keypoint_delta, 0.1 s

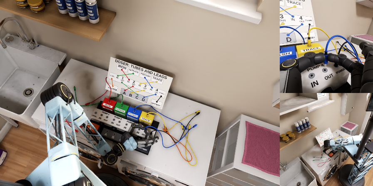R 98 1289 442, 78 4 63, 63 -2 -78, 3, tips 0 -15 158, 30 95 176, 0 11 161, -30 94 176. Base. Camera 1401, 4 88 48, 100 -5 0

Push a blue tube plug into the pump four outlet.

R502504501502500497496500504t500515490i500501500m500476483
